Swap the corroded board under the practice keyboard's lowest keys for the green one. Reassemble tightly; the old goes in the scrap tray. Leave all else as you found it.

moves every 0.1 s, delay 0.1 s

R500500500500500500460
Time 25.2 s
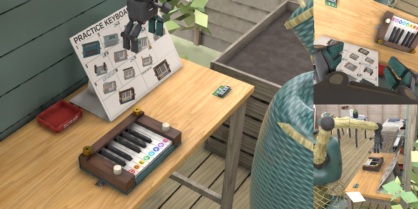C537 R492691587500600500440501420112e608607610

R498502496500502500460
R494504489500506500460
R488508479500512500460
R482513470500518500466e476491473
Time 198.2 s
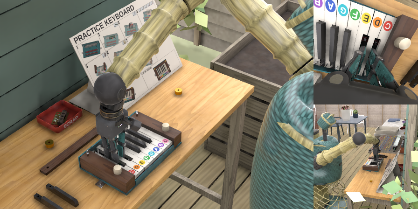C537 R471747523500600500440501420012e545647608

hold
hold
R500501500500500501510
R500501500500500501504
hold
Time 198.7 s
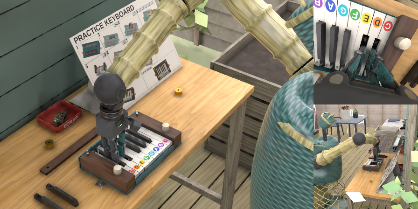C537 R471747523500600500440500420021e546647608

hold
hold
hold
hold
R500493500
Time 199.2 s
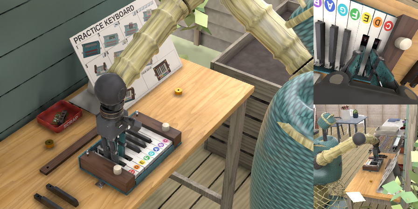C537 R471748523500600501440500420016e546647608

R500485500
R498478498e504493498
R494476494500500499514e501494494
R482478482e490496482
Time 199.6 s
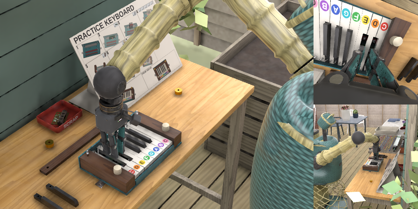C537 R470739522500600500440500420017e547644607

R471481470e479500470
R462487460e471504460
R459494457500501500500e467509455
R458501457e466514453
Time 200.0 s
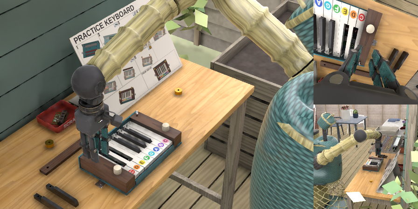C537 R455733506501600501440501420030e536646591

R459508458e468518454
R465515465e473520460
R473519473e479519469
R484520484500501501500e486515482
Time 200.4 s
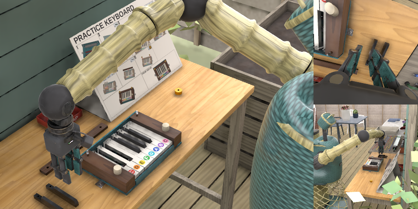C537 R441738492501600501440501420030e526652576

R493517493e492510492
R498511498
hold
hold
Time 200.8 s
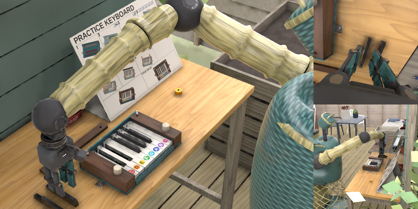C537 R438744489501600501439501421030e522657571

hold
R500502500
R500504501
R500508501
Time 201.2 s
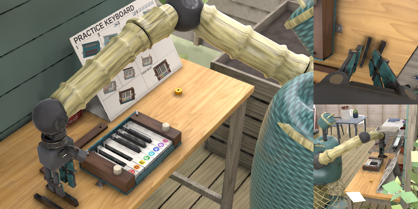C537 R438744489501600501439501421030e522657571

R500512500
R501514500
R501512500
R500508500e498505501
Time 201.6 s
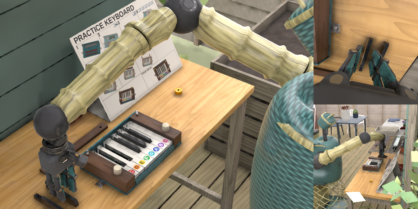C537 R438750489501600501439501421030e521659571

R500505500e498505502
hold
hold
hold
R500500500500500500470
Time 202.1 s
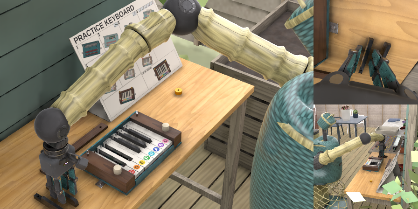C537 R438751490500600501439501421030e520660572

hold
hold
hold
hold
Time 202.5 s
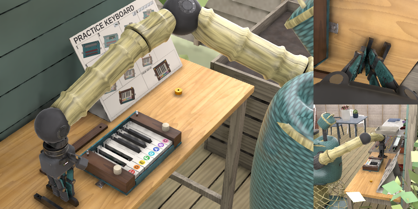C537 R438751490500600501439501421010e520660572

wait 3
R501491501
R504481503
R514471512e514482516
R524466523e522476528
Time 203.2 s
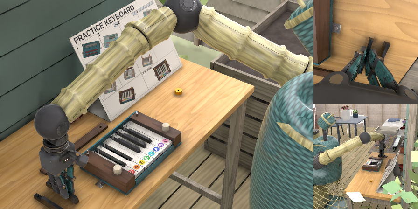C537 R439747490500600501439501421010e522658572

R533466533500499500500e529473537
R539470537e534474542
R543477540e537477544
R543485541e537482543
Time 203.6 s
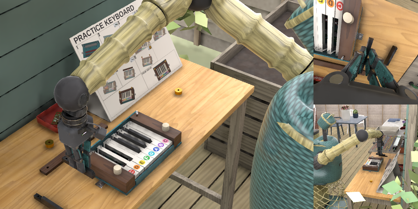C537 R454732505499600501440500420010e538644592

R537500536e529491537
R529514528e520500529
R516520516e508505517
R507519507e500506507
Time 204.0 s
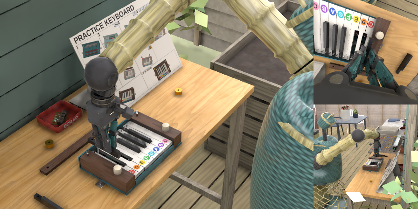C537 R467733518499600500440500420010e546642603

R502511501e498503501
Re499501500
hold
hold
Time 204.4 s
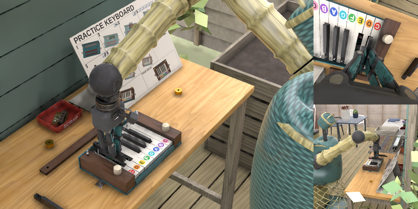C537 R469738520500600501440501420010e546643605

R500501500
R500502500
R500505500
R500508500
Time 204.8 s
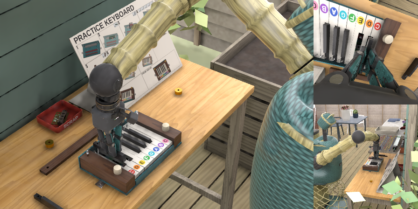C537 R469738520500600501440501420010e546643605

R500510500
R500511500
R500510500e497506501
R500509500e497506501
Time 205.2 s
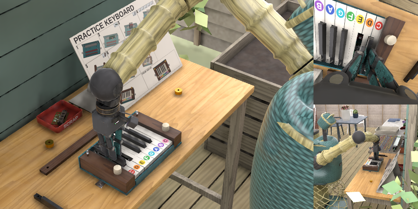C537 R469742520500600501440501420010e545645605

R500506500e498503501
R500504500e498502500
hold
hold
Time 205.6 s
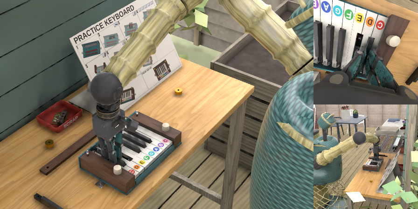C537 R469745520500600501440501420010e544646605

R500502500500500500510
R500502500500500500506
hold
hold
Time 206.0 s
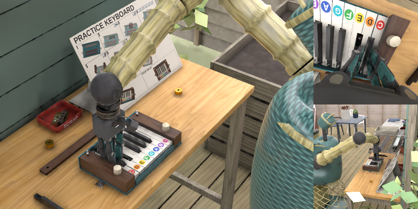C537 R469745520500600501440501420016e544647605

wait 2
R500493500
R499485499501500500514
R496479495e502493495
R491480489500500500500
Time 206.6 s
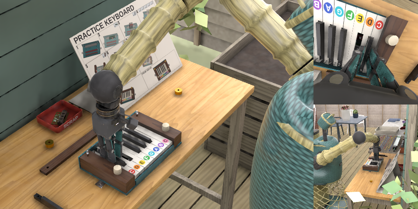C537 R469742520500600501440501420023e545645605

R478486477
R466492465e473506464
R459499456e466513457
R456503455e465516453
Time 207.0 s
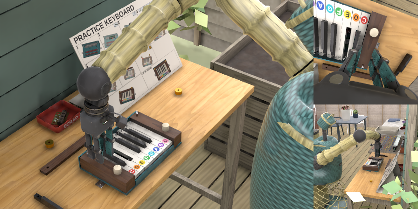C537 R460736510501600501440501420030e539645595

R456505454e467518450
R458508455e470521450
R463511461e475521455
R469512468e480519462
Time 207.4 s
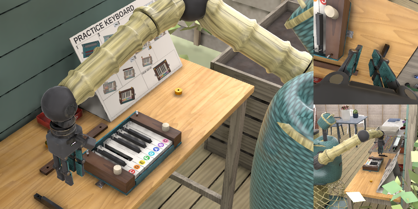C537 R440738489501600501440502420030e522655569

R478512478e486515474
R487512486e492511485
R495507495e497505495
R499502499
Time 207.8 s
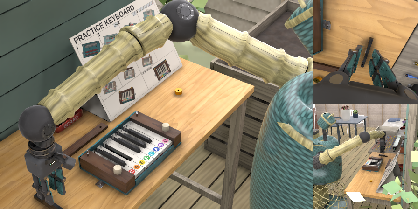C537 R432743480501600501440502420030e518660561

hold
R500500500
hold
R500502500500500501500
R500504500
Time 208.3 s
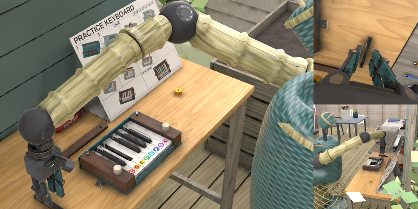C537 R432743480500600501440501420030e518660561

R500508500
R500512500
R501514500
R501513500
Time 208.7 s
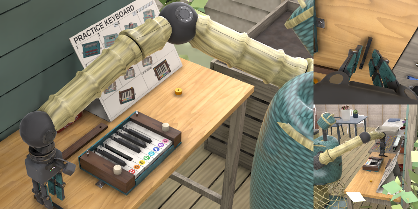C537 R432747480499600501440501420030e517661561

R500508500e498507502
R499504500
hold
hold
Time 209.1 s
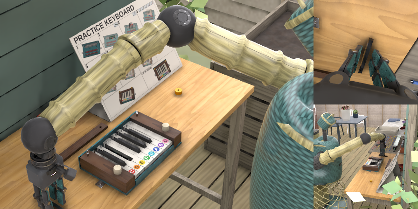C537 R432751480500600501440501420030e516664561

hold
hold
R501500500500500500470
hold
R500500500
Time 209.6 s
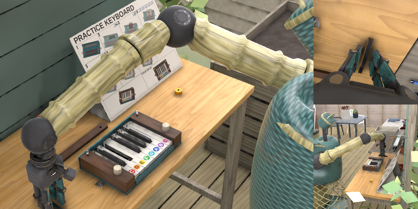C537 R432751480499600501440501420030e516664561

hold
hold
hold
hold
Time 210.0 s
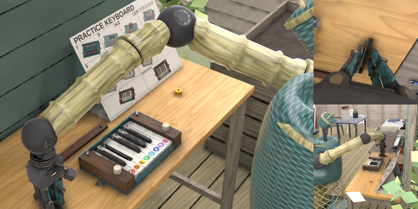C537 R432751480500600501440501420014e516664561

hold
hold
hold
R501492501
R504484504
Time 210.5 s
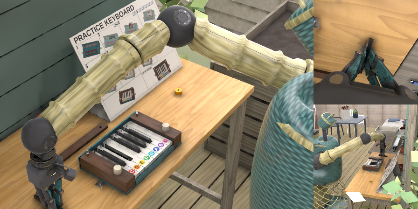C537 R432751480500600501440501420010e516664561

R512478512
R521476521e515480527
R529475530e521477538
R534475536e526476542
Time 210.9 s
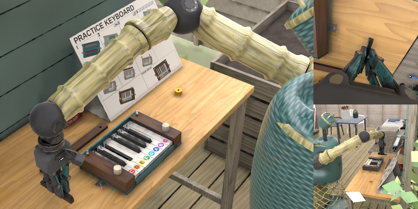C537 R438741487499600501440500420010e521657567

R537477539e529477543
R538480540e531479543
R538483541e532481543
R538488541e532485541
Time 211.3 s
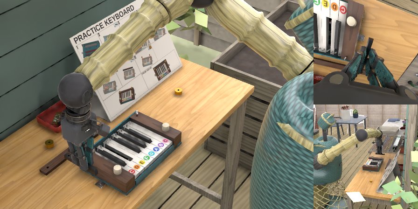C537 R454732503498600501440500420010e533646586

R538494541e533488540
R536501539e531493538
R530510531e522500530
R522518523
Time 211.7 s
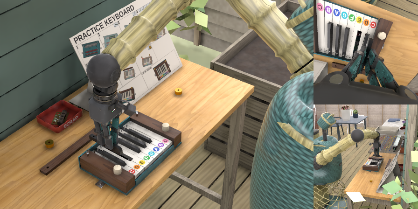C537 R470731522499600501440500420010e550641607

R512520513
R505516506
R501509501500500499500
hold
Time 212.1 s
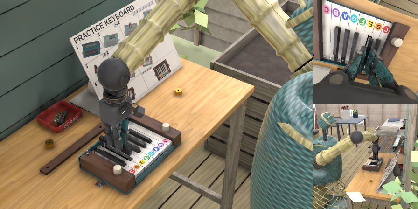C537 R474738525500600501440501420010e551642610

hold
hold
R500501500
R500502500
R500505500
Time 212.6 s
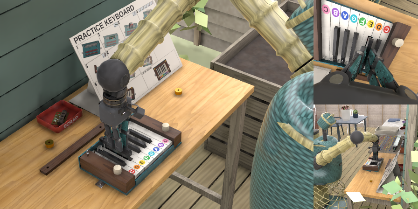C537 R474738525500600501440501420010e551643610

R500508500e497505502
R500510500e496506502
R500511500e497505501
R500510499e497504500
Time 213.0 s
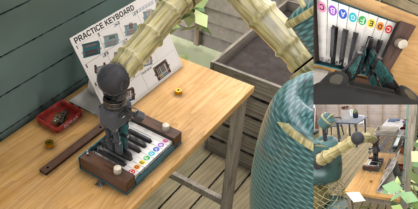C537 R474742525500600501440501420010e549644610

R500508499
R500506500
R500504500
hold
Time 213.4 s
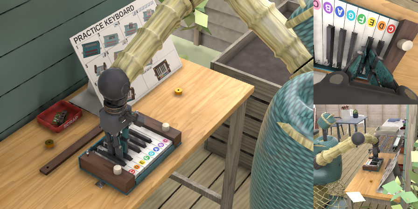C537 R474745525500600501440501420010e548645610

hold
R500502500500500500510
R500502500500500500506
hold
hold
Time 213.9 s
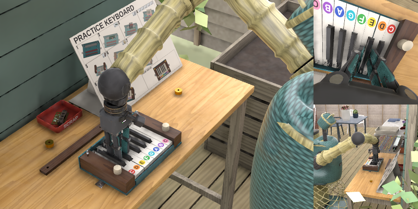C537 R474745525500600501440501420016e548645610

hold
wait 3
R500494500
R500486500500501500500
R498479500500506500500e506492498
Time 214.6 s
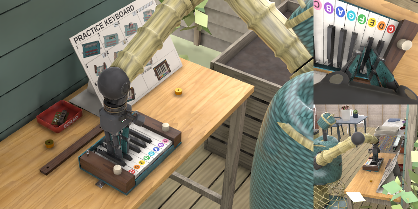C537 R474744525500600501440501420016e549645610

R493477501500513500526e505490495
R478479504500526500500e500487487
R464482507500539500500e494486478
R456489508500545500500e489489473
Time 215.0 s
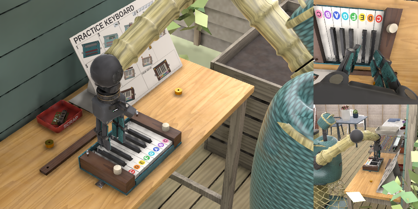C537 R467734527500600501419500441043e550640607

R452495509500547500500e485493470
R452501509500547501500e482497469
R452506509500548501500e481501469
R459513508500543501500e481505472
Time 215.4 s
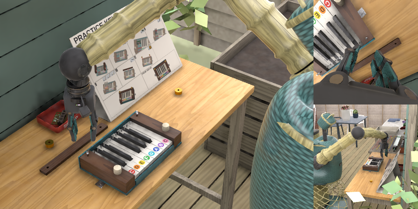C537 R447733530501600500400501507042e544638595

R467518507500538501500e482507476
R479520504500530501500e487506483
R490517502500520501500e493503489
R498510501500510501500e498500495
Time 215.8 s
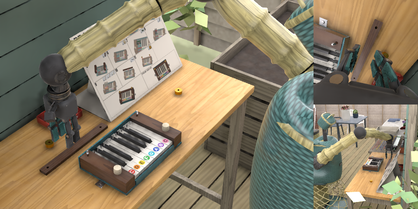C537 R435740533501600500417501556042e536641585

R500503500e500499499
Re500499500
hold
hold
R501502500
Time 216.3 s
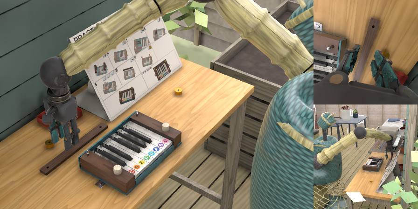C537 R434742533500600500420500560042e536641583

R501504500501501501500
R500508500
R500512499500500500500
R500515500e495509503
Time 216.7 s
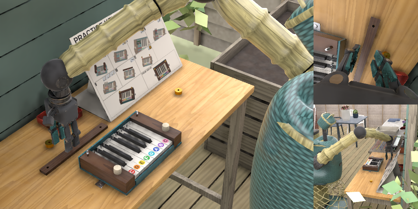C537 R435744533499600501420499561042e535641582

R500516501e495509503
R500515500e496507501
R500513499e496505500
R500509500e497504500
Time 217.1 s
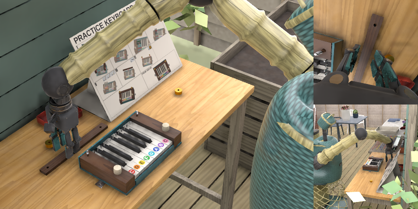C537 R435751533500600500420499560042e533644583

R500505501
hold
hold
hold
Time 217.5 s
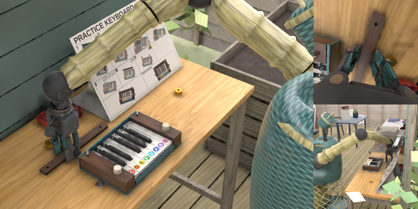C537 R434753533499600500420499560042e533645583

R500500500500500500460
R500500500500500500460
R500500499500500500461
hold
hold
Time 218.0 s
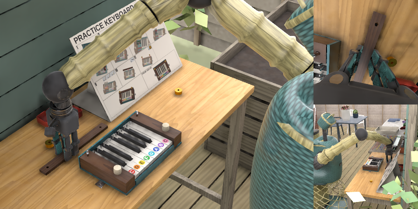C537 R434753533500600500420499560027e533645583

hold
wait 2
R501490500
R504480500
R515470501e516481505
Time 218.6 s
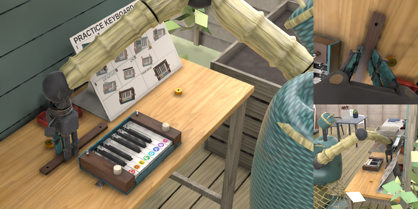C537 R435751533499600500420499560027e534643583

R528464501e525473510
R541465502501500499500e533467513
R549470502e537465512
R549480501e538463500
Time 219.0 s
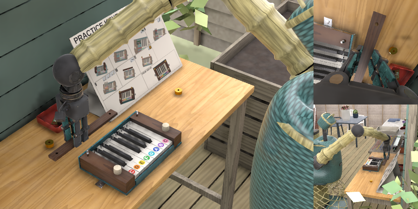C537 R445738534499600501420499561027e544633587

R544490501e534463487
R531501501500499498500e522472480
R517507501e510482481
R507508501e503492488
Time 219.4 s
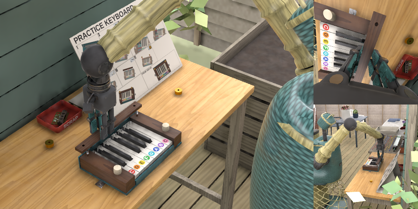C537 R463733534499600501420499560027e558618583

hold
hold
hold
R499500502
